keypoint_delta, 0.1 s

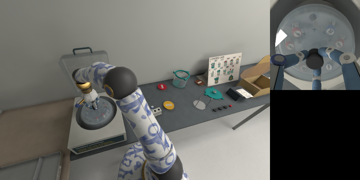R -268 582 427, 1 100 0, -59 1 81, 28, tips 0 -22 146, 22 4 146, -16 15 146. Base. Camera 770, 0 71 70, 100 0 0

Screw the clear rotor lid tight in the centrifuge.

R501499501476501506524500495t500508497i483506495m504485495 B500500500
